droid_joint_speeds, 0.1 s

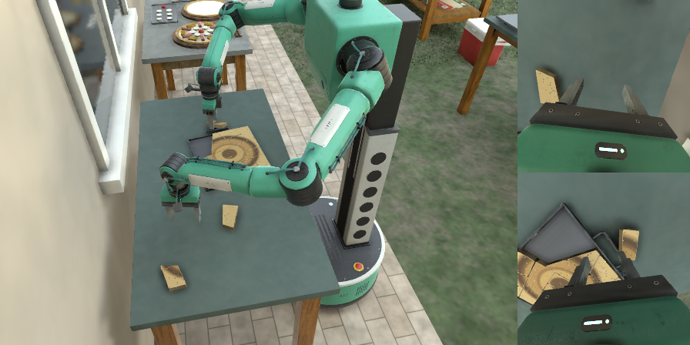R joints 72 43 -98 108 -109 76 85, 513 -179 69, -1 0 -100, -29 -96 0, 55. L joints 63 45 -76 79 72 -81 110, 658 332 70, 0 0 -100, 97 -24 0, 75. Torso joints 775. Base. Camera 577 1217 1039, -13 -73 -67, -98 19 -1

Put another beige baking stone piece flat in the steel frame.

[-0.02, 0.12, 0.00, 0.05, -0.01, -0.02, 0.03, 0.50, -0.01, 0.06, 0.08, -0.20, 0.03, 0.01, 0.06, 0.37, 0.000, 0.000, 0.000, 0.00]
